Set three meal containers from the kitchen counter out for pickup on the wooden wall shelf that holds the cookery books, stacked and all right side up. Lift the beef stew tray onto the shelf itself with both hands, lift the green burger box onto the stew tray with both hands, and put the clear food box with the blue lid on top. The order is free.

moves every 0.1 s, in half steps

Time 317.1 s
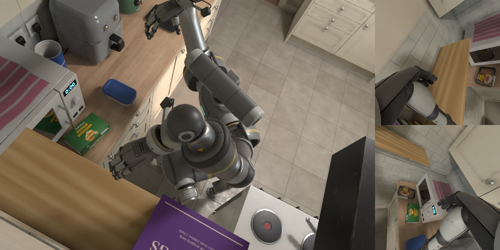C560 R509660419500600500406500466081t513490603i518589604m503590605r489590602l476588586e524670485 L496660311500600500594500534081t513510603i518411604m503411605r489410602l476412586e568676314

hold
Lt506497501i500497499m500499500
Lt531478501i501492497m500492499r500497499
Lt549452489i503479488m500481496r499490496l498496498
Lt544430472i504473481m500470487r497477487l495492494
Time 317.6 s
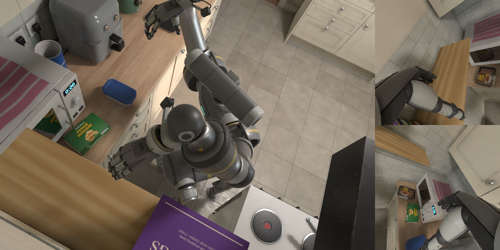C560 R509660419500600500406500466081t513490603i518589604m503590605r489590602l476588586e524670485 L496660311500600500594500534077t541493604i519403601m503402604r489407601l476412585e568676314

Lt511424460i504476481m500471483r496474483l492487488
Lt490445468i502486486m500484489r497483488l492488488
Lt483470482i501495494m500492493r498491493l494489489
Lt488487491m500496496r499495495l497495494
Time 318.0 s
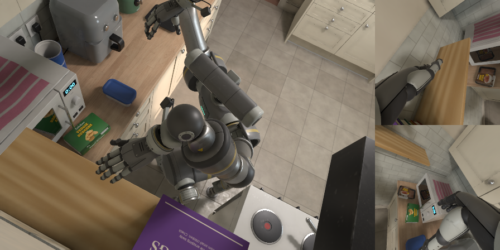C560 R509660419500600500406500466081t513490603i518589604m503590605r489590602l476588586e524670485 L496660311500600500594500534027t554418565i522381583m503376590r486382586l468400576e568676314

Lt493494497i500500499m500496496
Rt506503501i500503499m500501500 Lt495497499i500500499l499498497
Rt531522501i501508497m500508499r500503499 Ll499498497
Rt549548489i503521488m500521494r499511496l498504498 Li500499499
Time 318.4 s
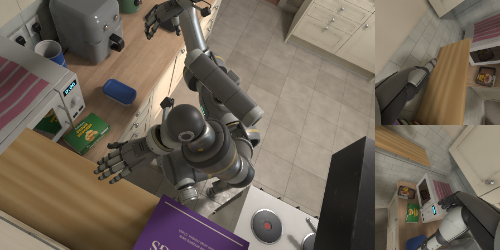C560 R509660419500600500406500466081t521494605i518592603m503592605r489590602l476588586e524670485 L496660311500600500594500534022t547413562i522383586m503372586r485379582l467398574e568676314

Rt544570472i504527481m500528489r497524487l495508494 Li501496495
Rt511576460i504524481m500526486r496526483l492513488 Lt501500500
Rt490555468i502514486m500519486l492512488
Rt483530482i501505494r498510490l494511489
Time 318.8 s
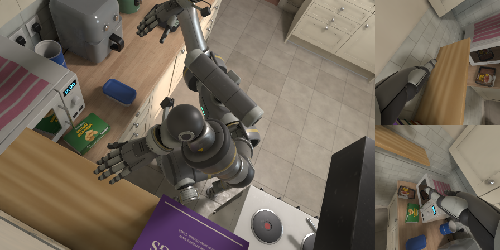C560 R509660419500600500406500466034t560574570i522619584m503623591r486617587l470598578e524670485 L496660311500600500594500534024t547413563i522382584m503372586r485378582l467398574e568676314

Rt488513491m501506495l497505494
Rt493506497i500500499m501503497 Lt499499500
R496502502i500500499r500501499l499502497 L506502503501500501500
R490506502496498499500t497501501l499502497 L513506506503498503500
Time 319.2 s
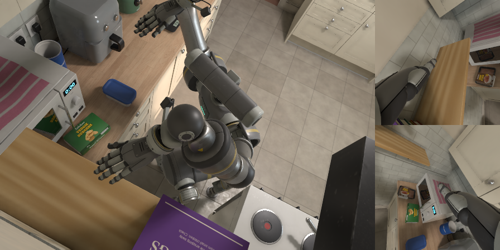C560 R509660420500600500406500466023t548587562i522617585m504628587r485621582l467601574e524670486 L496660311500600501594500534023t547413562i522382584m503372586r485378582l467398574e568677313

R478514504491498498500t500499501i500501499m500499500 L528512514506496508500
R466522507489496498500t499500500i501504495m500499500 L542518525509496514500
R454532509484494497500 L558526534515494519500
R442540510479494497500m500504495 L571532540519492520500
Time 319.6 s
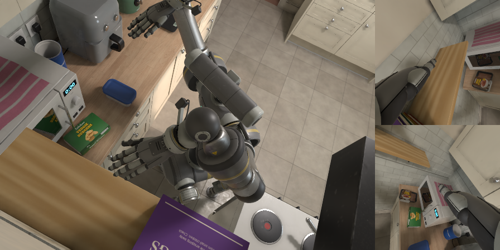C560 R502665421502600491407499463021t546587563i522618584m504624591r485622582l467602574e519676491 L505664316490599507592507538023t546413562i522382584m503372586r485378582l467398574e579682303

R434548508476494494500 L573540542524490521500
R432552503476492494500 L569544540525490523500e557564446
R433554496476494494500t501500500 L558546534528490520500e541568451
R437556489476494497500m500499500 L547548526531488517500e538562461
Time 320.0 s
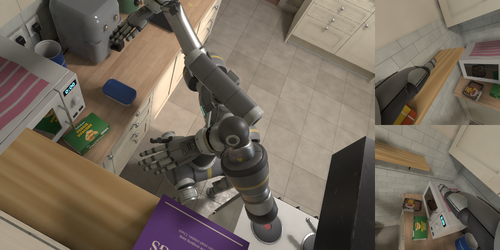C560 R488676421507596473409496459022t546587562i522618584m504626589r485621582l467602574e511689500 L519673325473593524587514547023t546413562i522382584m503372586r485378582l467398574e591696292

R442560483476496497500i500502497m500502497e467564524 L537550522531488517500e536562466
R445562480477498496500 L528552517532488515500e532566470
R446562473479498497500 L516552509533488511500
R450562469479498497500 L510552507533488511500
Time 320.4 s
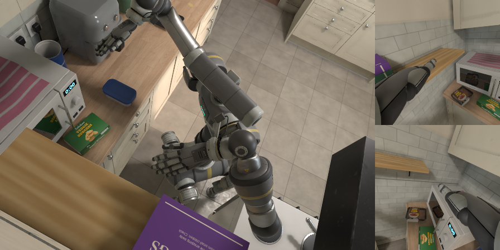C560 R475689415510590458410491458022t547587562i522618584m504626590r485621582l467602573e505702505 L524684329460582541581511558023t546413562i522382584m503372586r485378582l467398574e599709285

R456562468480498495500 L506552505533488511500
R459564465481500497500 L497554503533488508500
R458566460484502497500 L489556501534486507500
R460566458483502495500e489528498 L484558497534486507500
